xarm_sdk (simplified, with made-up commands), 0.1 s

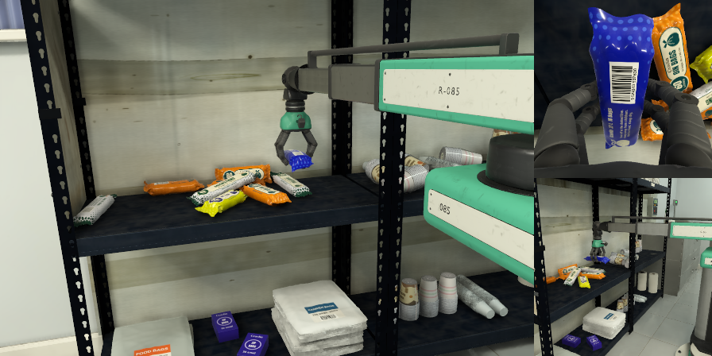R 129 -860 115, 1 0 -100, 100 -4 1, 53, tips 18 -34 147, 18 35 147, -18 34 147, -18 -35 147. Camera 517 459 412, -21 -95 -25, -97 23 -4
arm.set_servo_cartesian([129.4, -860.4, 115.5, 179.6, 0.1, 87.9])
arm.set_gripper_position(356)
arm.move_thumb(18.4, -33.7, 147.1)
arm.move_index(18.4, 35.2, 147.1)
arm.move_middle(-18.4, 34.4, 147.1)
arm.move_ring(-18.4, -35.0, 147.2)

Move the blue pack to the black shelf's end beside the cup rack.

arm.set_servo_cartesian([78.7, -861.4, 115.5, 180.3, -0.1, 88.9])
arm.set_gripper_position(256)
arm.move_thumb(18.4, -31.5, 146.7)
arm.move_index(18.4, 30.9, 146.7)
arm.move_middle(-18.4, 30.8, 146.7)
arm.move_ring(-18.4, -31.2, 146.7)
